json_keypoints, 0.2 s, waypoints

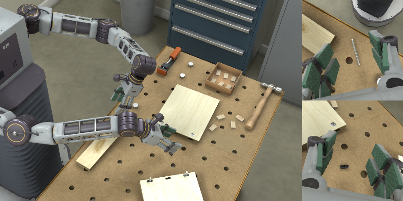R 873 89 96, 57 54 -62, 68 -73 0, 65. L 591 149 86, -31 -32 -90, -72 70 0, 65. Camera 1207 -827 1373, -29 61 -74, 88 48 5
{"right": {"points": [804.3, 24.9, 170.8, 843.6, 120.3, 96.1, 901.9, 58.0, 96.1]}, "left": {"points": [627.8, 187.4, 193.1, 560.2, 178.5, 85.5, 621.4, 119.0, 85.9]}}

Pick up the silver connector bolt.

{"right": {"points": [808.0, 29.7, 169.7, 847.8, 124.9, 95.1, 905.8, 62.4, 95.0]}, "left": {"points": [628.3, 184.4, 192.6, 561.5, 176.2, 84.5, 622.6, 116.6, 84.9]}}
